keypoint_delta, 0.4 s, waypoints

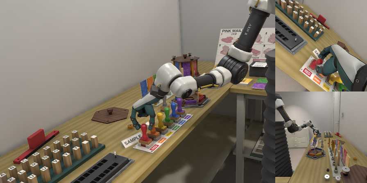R -21 461 960, -2 100 -5, -91 1 41, 32, tips 15 23 124, 23 70 125, 7 70 125, -10 40 65, -22 40 57. Base. Camera 546, -3 32 95, 99 10 0

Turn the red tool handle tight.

R496500498505500543512499463t500500500i500500500m500500500r500500500l501499502 B500500500
